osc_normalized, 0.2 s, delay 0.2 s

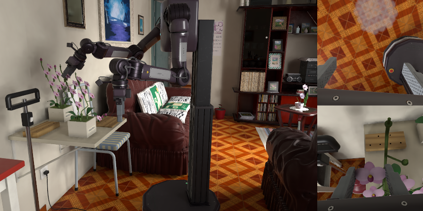R 676 45 382, 62 -16 -76, -26 -97 -1, 47. L 342 440 252, 0 0 -100, 0 -100 0, 110. Base. Camera 246 1493 542, -6 -97 -23, -100 6 0

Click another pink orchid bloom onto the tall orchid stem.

[0.003, 0.002, -0.027, 0.000, 0.000, 0.000, 0.25, 0.000, 0.000, 0.000, 0.000, 0.000, 0.000, -1.00, 0.000, 0.000, 0.000]
